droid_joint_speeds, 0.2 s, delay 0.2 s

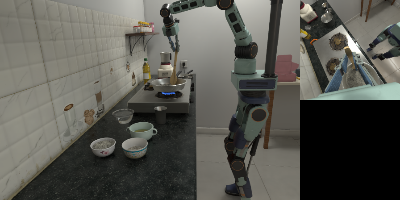R joints -49 31 -59 83 -3 85 -79, 489 -53 400, -15 -47 -87, -95 31 -1, 20. Torso joints 444. Base. Camera 333 1489 501, 22 -93 -29, -97 -21 -6

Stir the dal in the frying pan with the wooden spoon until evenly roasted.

[0.06, -0.04, 0.12, -0.01, 0.16, -0.35, -0.04, 1.00, -0.001, 0.000, 0.000, 0.00]
